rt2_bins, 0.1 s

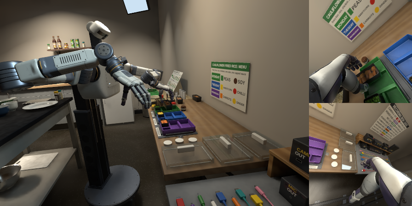R 440 -420 231, 0 0 -100, 98 -18 0, 96, tips 15 -12 123, 21 106 124, 4 106 125, -13 107 122, -28 104 102. L 474 127 99, 11 14 -98, -92 -36 -15, 56, tips 15 -12 124, 21 -82 125, 4 -82 125, -12 -83 122, -28 -85 109. Base. Camera 667 -1004 400, -24 93 -27, 97 23 -7

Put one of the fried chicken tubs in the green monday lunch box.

0 128 128 128 128 128 128 0 128 128 128 128 128 128 128 128 128 128 128 128 128 128 128 129 128 126 125 132 130 107 128 128 128 128 128 128 128 128 128 128 128 128 128 128 128 128 128 128
